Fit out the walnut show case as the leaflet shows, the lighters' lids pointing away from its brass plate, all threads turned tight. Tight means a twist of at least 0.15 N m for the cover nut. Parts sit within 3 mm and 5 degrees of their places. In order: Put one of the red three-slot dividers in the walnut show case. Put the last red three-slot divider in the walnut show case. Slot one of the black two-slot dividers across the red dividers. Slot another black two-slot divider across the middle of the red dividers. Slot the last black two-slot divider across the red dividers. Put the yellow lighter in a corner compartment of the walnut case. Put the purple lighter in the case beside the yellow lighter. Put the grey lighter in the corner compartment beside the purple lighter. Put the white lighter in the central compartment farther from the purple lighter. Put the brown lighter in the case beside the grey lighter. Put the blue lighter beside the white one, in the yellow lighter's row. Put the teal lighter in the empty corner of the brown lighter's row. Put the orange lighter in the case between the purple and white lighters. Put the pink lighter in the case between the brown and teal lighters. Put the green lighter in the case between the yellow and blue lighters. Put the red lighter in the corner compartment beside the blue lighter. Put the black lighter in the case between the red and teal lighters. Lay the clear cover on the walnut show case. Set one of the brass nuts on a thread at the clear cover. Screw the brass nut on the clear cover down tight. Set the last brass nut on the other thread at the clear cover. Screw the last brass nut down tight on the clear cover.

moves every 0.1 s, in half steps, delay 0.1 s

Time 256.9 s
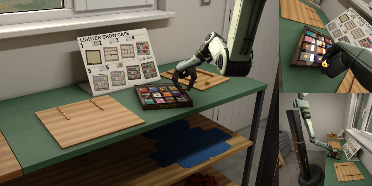C523 R556644602501600501400501502021t519536647i531576649m508577649r487552567e585581520

R498500502496406498500t500502500
R500500500496406498500
R498498500496410498500t500498501i500501501r500497512
R498498500498440498500t500502500i499499500m500499500
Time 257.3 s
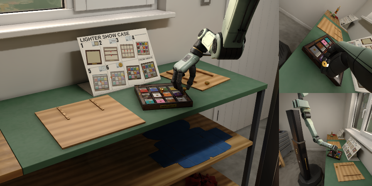C523 R556645602500600501417501444021t520537648i531576650m508577649r487552568e582571541

R500496498498472498500t501506499i499497499m500497499r500498507
R502498496t500499501i499500500m500500501r500500503
Ri500501500m500501501
Rt500497501r500500502
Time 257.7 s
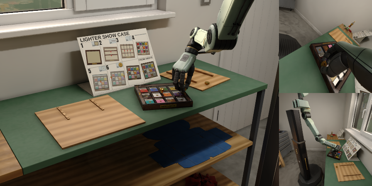C523 R556645602500600500430501428021t519536649i530576650m508576650r487549578e580568544

Rt500499500
Rt500503500i500499500m500498500
Rt500503499i501500500m500499499
Rt501508498i500498499m500496498r500500499
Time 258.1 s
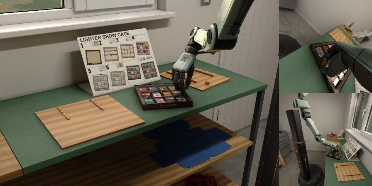C523 R556645602501600500430501429022t519536649i530577650m508576650r487549579e580568544

Rt502516495i499494498m500493497r500500497
R500498498500504502500t502524492i498490497m500490496r500500496
R500498498500534502500t502525491i498489497m499490496
R500498498500566500500t502524492r500500497
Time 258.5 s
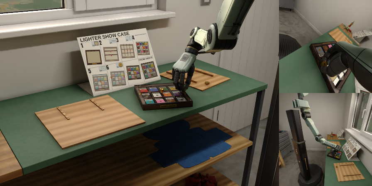C523 R556645602500600500427500432016t520539648i530575649m508573648r487549576e581570542

R500498496500584500500i499490497r500500497
R498496496502588500500r500500497
R498496496502588502500t503522492m500492497r500501497
R498498498502588502500t504521493i498492497r500501497
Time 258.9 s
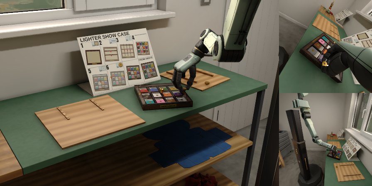C523 R557644602501600500400501496015t518540648i531574649m507573648r487549572e585580523

R498498498502586502500t504519494i498493498m500493498r500501497
R496498496502584500500t504518494m500494498r500501497
R496498498502578500500i499493498
R496498498502572502500t503517495i499494498r500501498
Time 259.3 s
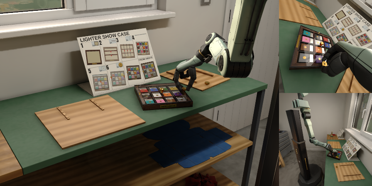C523 R557644602501600499417501555015t518539648i530574649m507573649r487550569e584585504

R496498498502568502500t503516495m500495498r500501499
R496498500502562500500
R496498500502558500500i499495499
R496498500502554500500t503515496
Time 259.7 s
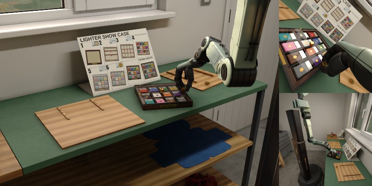C523 R556644602500600499447501585016t518539648i530574649m507573649r487551568e584587492

R496498500502550500500
R496500500502550500500
R496498502502550500500t504514496
R496498502502548498500t504513496i500496498m501496498
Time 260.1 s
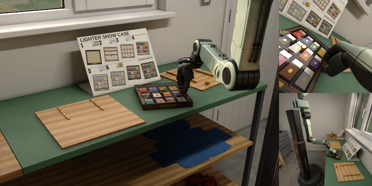C523 R556644601500600500483500599016t518539648i530574650m507573649r487551568e584587488

R496500502500550498500t503512497i500496499
R496500502500552500500i500497499
R496498502502554500500t503514496i499496499m500495498
R496498502500558500500
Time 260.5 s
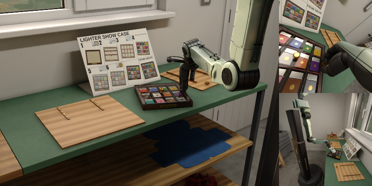C523 R556645601500600500521500598016t518539648i531574649m508574649r487551568e583587490

R496498502500564500500
R496498502500568498500t504513496
R496498504500572498500
R496498504500578500500
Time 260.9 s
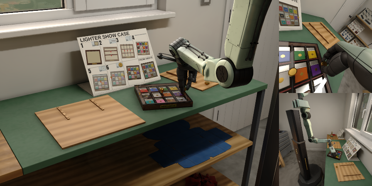C523 R556645601500600500570500571016t519540648i531575649m508574649r487551568e577586500

R498498504500582500500t503514496i499494498m499494498
R498498504498584498500
R498498504498586498500t503515495m500493497
R500500504498582498500
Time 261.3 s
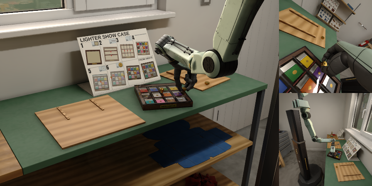C523 R556645602500600501597500524016t519540648i531575649m507574649r487551568e567581517

R500498504498552500500i499493498
R500498502498520500500t504517495
Rt504518494i499492498m499491497
Rt504519494
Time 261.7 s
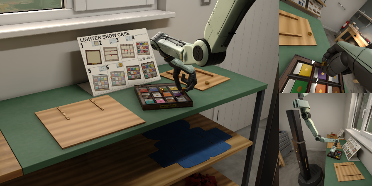C523 R555645602500600500600500492015t519540648i531575649m508574649r487551568e564577524

Rt503515495i499493498m500493497
R500500502500496500500t501506498i499497499m500498499
R500500502500490500500t500499500i500501500m501501500
R500498502500464500500
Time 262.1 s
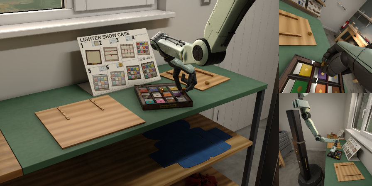C523 R556645602500600500600500496017t519539648i531576650m508574649r487551568e564578523

R500498502500434500500t500499500i500501500m500501500
R500498498502420500500i500501500m500501500
R500498498502416502500t500498500i500503500m500502500
R502500498500416500500i500502500m500502499
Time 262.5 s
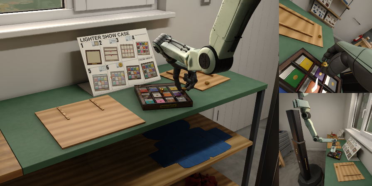C523 R555644602500600499591500542020t520537648i531577650m508577649r487551568e572584508

R502502498502420500500i500500499
R502502498502424502500t500499500i500499500r500499501
R502500498502430502500m500499500
R502500498502436502500t500498500i500500501m500500501r500499504
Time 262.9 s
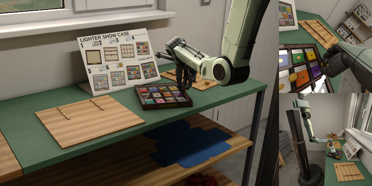C523 R556644602501600499551500586023t519536648i531577649m508578649r487551568e580587494

R500500500500440502500i500501500r500499506
R500500500500444502500i500501500r500499507
R502502500502448502500t500499500m500501500r500499506
R502502500502448502500i500501500r500499505
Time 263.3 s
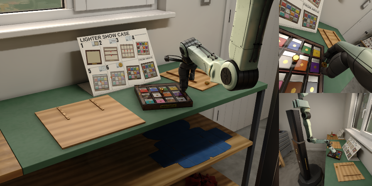C523 R556644602500600500503500600026t519534648i531578650m508579649r487549576e583587489

R502500498500448500500
R502500498500450500500r500500502
R500500502500450500500
R500502502498450500500r500500501
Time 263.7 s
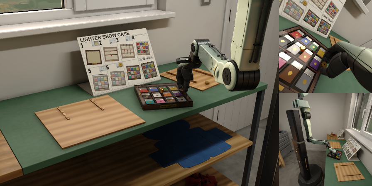C523 R556644602501600501469500595026t519534648i531579650m508579649r487549579e584587490

R500500500498446502500
R502500500500442502500
R502500500500440500500
R502500500498438500500
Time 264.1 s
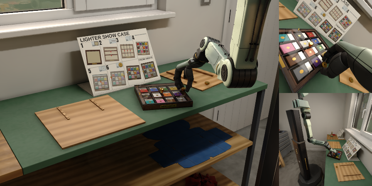C523 R556644602500600501433500574026t519534648i531579650m508579649r487548580e584586498

R500500502498430500500
R500500502498424500500
R500500502498418498500
R500500502498414498500
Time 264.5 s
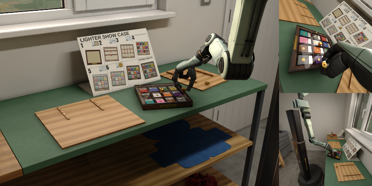C523 R556644602500600501402500520026t519534648i531579650m508579649r487548580e585583514

R500500500498410500500
R500502500496406500500
R500500500496406498500
R500498502498410498500
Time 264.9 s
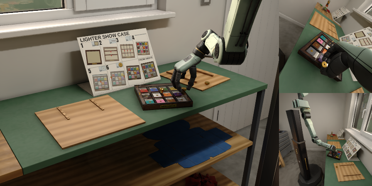C523 R556645602499600501408500461026t519534648i531579650m508579649r487548580e583574536

R500498500498436498500
R500498498498470496500t501508498i499497499m500497499r500500499
Rt500501500i500499500m500499500r499500500
R500498498500498498500t501504499i500499500m500498500r500500499
